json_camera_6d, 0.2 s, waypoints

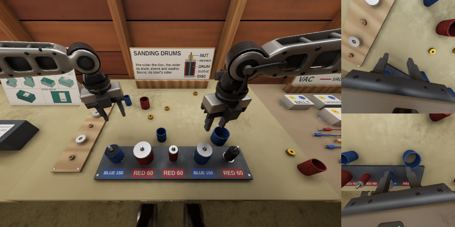R 146 40 377, 1 69 73, 97 -18 16, 43. L -213 6 434, 0 68 73, 92 -28 26, 51. Base. Head 0 47. Camera 1259, 0 -68 -73
{"right": {"position": [0.146, 0.040, 0.377], "rotation": [-0.236, -0.707, 0.667, 0.972, -0.176, 0.157], "gripper": 0.043}, "left": {"position": [-0.213, 0.006, 0.434], "rotation": [-0.384, -0.673, 0.632, 0.923, -0.280, 0.263], "gripper": 0.051}, "base": [0.000, 0.000, 0.000], "head": [0.000, 0.820]}

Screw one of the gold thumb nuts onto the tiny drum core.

{"right": {"position": [0.112, 0.018, 0.415], "rotation": [-0.183, -0.716, 0.674, 0.983, -0.135, 0.124], "gripper": 0.043}, "left": {"position": [-0.258, -0.007, 0.457], "rotation": [-0.384, -0.673, 0.632, 0.923, -0.281, 0.261], "gripper": 0.055}, "base": [0.000, 0.000, 0.000], "head": [0.000, 0.820]}
